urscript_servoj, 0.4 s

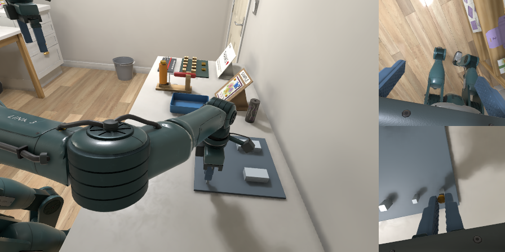R joints 102 71 -117 82 -84 76 -118, 455 -489 51, -1 -1 -100, -79 -61 1, 11. L joints 113 47 -80 123 -61 104 -99, 319 161 282, 0 0 -100, 0 -100 0, 110. Torso joints 393. Base. Camera 85 -688 524, 64 49 -60, 65 -76 7
servoj([1.7803, 1.2410, -2.0378, 1.4384, -1.4706, 1.3234, -2.0592]) # right
rq_move(229) # right
servoj([1.9800, 0.8288, -1.3903, 2.1467, -1.0634, 1.8067, -1.7362]) # left
rq_move(0) # left
set_torso([0.393])
set_base([0.000, 0.000, 0.0000])

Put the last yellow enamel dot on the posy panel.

servoj([1.8169, 1.2413, -2.0013, 1.6395, -1.5070, 1.3793, -1.8530]) # right
rq_move(234) # right
